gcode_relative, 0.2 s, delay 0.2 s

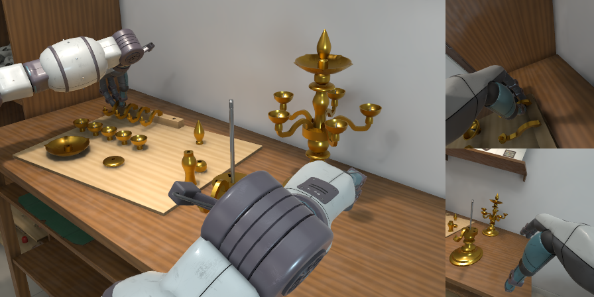R 603 -498 277, 29 43 -86, 88 23 41, 119, tips 21 -14 152, 30 130 154, 6 130 155. L 765 704 60, 12 10 -99, 41 -91 -4, 7, tips 22 -44 153, 34 -71 155, 9 -72 155. Base. Camera 236 -939 664, 44 79 -42, 86 -50 -3

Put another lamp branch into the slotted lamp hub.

T2 G91 G1 X0.0 Y0.0 Z0.0 A0.0 B0.0 C0.0 S0.0
T2 M100 (thumb) 0.5 -8.5 -3.4
T2 M100 (index) -0.6 2.6 -2.0
T2 M100 (middle) 0.1 2.2 -2.0
